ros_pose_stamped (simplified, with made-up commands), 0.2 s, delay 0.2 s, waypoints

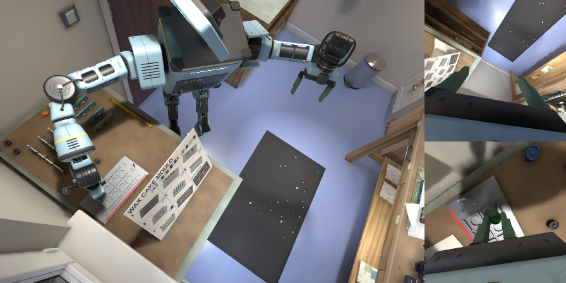R 460 -578 912, 5 -12 -99, -94 -35 -1, 24. L 403 325 1278, 29 -17 -94, 51 86 0, 110. Base. Camera 746 -341 1974, -32 28 -90, 32 93 18
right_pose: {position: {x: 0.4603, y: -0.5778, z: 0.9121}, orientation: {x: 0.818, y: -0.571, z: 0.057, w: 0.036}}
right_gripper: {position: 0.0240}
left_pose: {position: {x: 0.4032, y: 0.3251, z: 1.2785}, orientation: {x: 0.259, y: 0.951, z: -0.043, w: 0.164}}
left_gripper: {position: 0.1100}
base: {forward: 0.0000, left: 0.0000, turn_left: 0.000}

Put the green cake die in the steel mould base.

right_pose: {position: {x: 0.4734, y: -0.5771, z: 0.9121}, orientation: {x: 0.830, y: -0.553, z: 0.060, w: 0.031}}
right_gripper: {position: 0.0136}
left_pose: {position: {x: 0.4024, y: 0.3246, z: 1.2787}, orientation: {x: 0.260, y: 0.950, z: -0.043, w: 0.168}}
base: {forward: 0.0001, left: 0.0001, turn_left: 0.001}
